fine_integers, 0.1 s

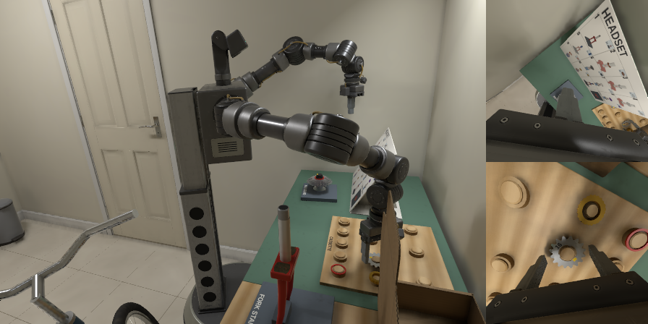R 474 -483 803, -1 1 -100, -98 -21 1, 80. L 631 139 1124, 0 0 -100, 30 -95 0, 0. Base. Camera 79 -1183 1390, 2 94 -33, 100 -5 -8
47387,-48264,80285,24408,-19769,-154,8014,63114,13933,112379,31024,4765,53,0,0,0,0

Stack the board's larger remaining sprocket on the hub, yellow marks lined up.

47298,-48246,79559,24347,-19896,-31,8014,63084,13978,112393,31019,4765,55,0,-1,0,4
